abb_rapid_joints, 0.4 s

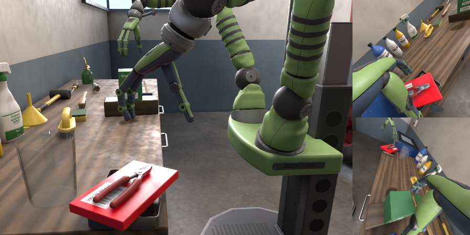R joints 2 14 9 83 10 65 -62, 607 -218 274, 0 0 -100, 47 88 0, 118, tips 15 -27 141, 23 109 144, 6 110 144. L joints 25 3 -10 93 17 57 -71, 504 548 200, -4 3 -100, -90 42 5, 118, tips 15 28 141, 23 -110 144, 6 -111 143. Torso joints 391. Camera 511 1137 374, -7 -95 -29, -100 8 0
T_ROB_R: MoveAbsJ [2.2,14.4,8.8,83.4,10.0,64.6,-61.7], vmax, fine, tool0;
T_ROB_R: g_MoveTo 118.1;
T_ROB_R: Set_thumb [15.3,-26.8,141.1];
T_ROB_R: Set_index [22.9,109.2,143.9];
T_ROB_R: Set_middle [5.7,109.7,143.9];
T_ROB_L: MoveAbsJ [24.7,3.3,-9.9,92.6,17.0,57.2,-71.1], vmax, fine, tool0;
T_ROB_L: g_MoveTo 118.1;
T_ROB_L: Set_thumb [15.2,28.0,140.7];
T_ROB_L: Set_index [22.9,-110.3,143.8];
T_ROB_L: Set_middle [6.1,-110.9,143.3];
Set_torso [391.2];

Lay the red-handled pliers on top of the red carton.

T_ROB_R: MoveAbsJ [2.2,14.5,8.8,83.4,10.0,64.5,-61.8], vmax, fine, tool0;
T_ROB_R: Set_thumb [15.4,-27.1,140.9];
T_ROB_R: Set_index [22.9,109.4,143.8];
T_ROB_R: Set_middle [5.7,109.9,143.8];
T_ROB_L: MoveAbsJ [22.8,-8.3,-7.3,97.6,9.3,58.7,-55.5], vmax, fine, tool0;
T_ROB_L: Set_thumb [15.4,27.2,141.1];
T_ROB_L: Set_index [22.8,-110.2,143.8];
T_ROB_L: Set_middle [6.2,-110.9,143.5];
